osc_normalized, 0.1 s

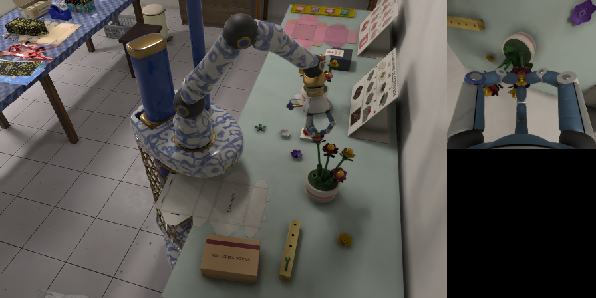R 402 307 222, 37 -18 -91, -1 98 -20, 16, tips 0 -16 132, 14 7 132, -14 8 132. Base. Camera 887 -537 1085, -55 45 -70, 67 74 -5

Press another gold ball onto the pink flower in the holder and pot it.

[0.015, -0.010, -0.042, 0.000, 0.000, 0.000, 0.98, 0.000, 0.000, 0.000, 0.000, 0.000, 0.000, 0.000, 0.000, 0.000, 0.000, 0.000, 0.000]
